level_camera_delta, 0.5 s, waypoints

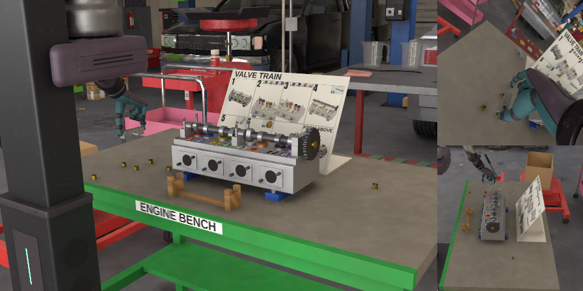R -279 381 1577, 0 100 0, 66 0 75, 52, tips 15 1 124, 15 91 125, 7 45 63, -10 41 57, -22 41 51. Base. Camera 499, -1 27 96, 100 3 0

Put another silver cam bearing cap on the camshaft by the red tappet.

R538478487500498500485t501511501i501489501m500500501r500500500l500501499 B500500500
